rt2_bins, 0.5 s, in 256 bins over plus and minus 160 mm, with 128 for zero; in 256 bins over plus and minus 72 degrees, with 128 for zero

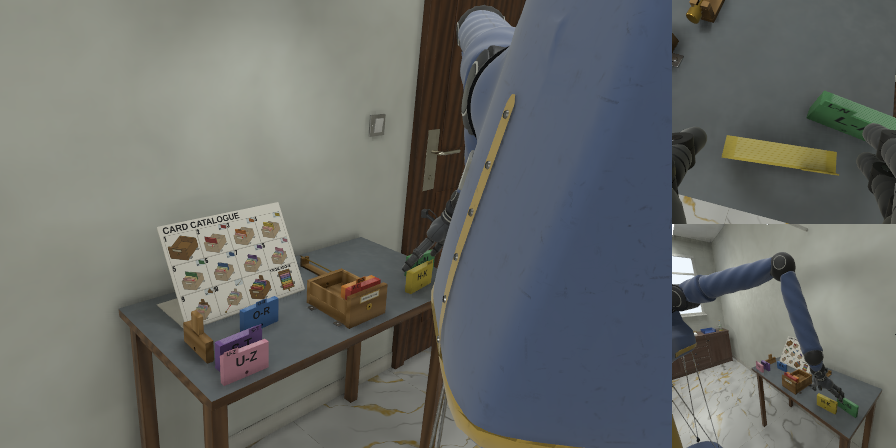R 115 -1032 111, 41 -29 -87, -50 -86 5, 147, tips 0 -85 177, 15 84 178, -15 84 178. Base. Camera 256 607 788, 8 -94 -33, -99 -10 5

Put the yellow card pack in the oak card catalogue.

0 126 129 104 128 129 128 9 128 128 128 128 128 128 128 128 128 128 128 128
